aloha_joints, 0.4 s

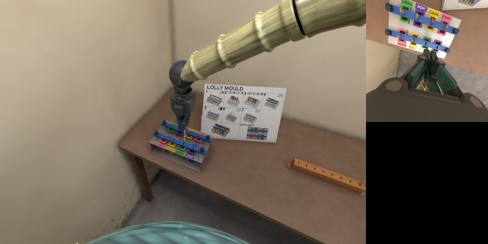R joints 127 -3 54 103 125 52 85, 601 215 261, 3 -1 -100, -6 -100 1, 1. Torso joints 728. Base. Camera 126 30 780, 66 26 -71, 37 -93 0
[2.216, -0.054, 0.942, 1.791, 2.181, 0.909, 1.482, 0.01, 0.728, 0.000, 0.000, 0.000]

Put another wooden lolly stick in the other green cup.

[2.198, -0.076, 0.931, 1.782, 2.166, 0.888, 1.497, 0.00, 0.728, 0.000, 0.000, 0.000]
